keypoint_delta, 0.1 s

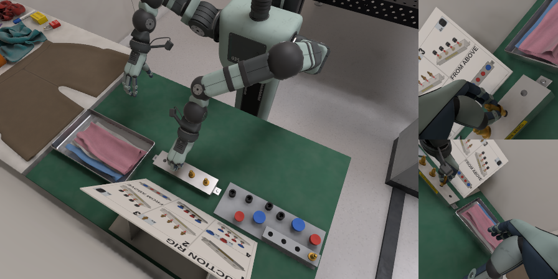R -236 626 608, 1 100 1, -50 1 -87, 81, tips 12 -11 103, 18 88 105, 4 90 105, -11 90 102. L -112 740 361, -5 100 -3, 49 5 87, 5, tips 13 -29 104, 19 -47 105, 5 -46 105, -8 -37 46. Base. Camera 802, -1 85 52, 100 1 0

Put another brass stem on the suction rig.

R500500500t500500500i500501499m500500500r500500500 L501505500497499495502500504t502490497i498510496m500501500r500500500 B500500500
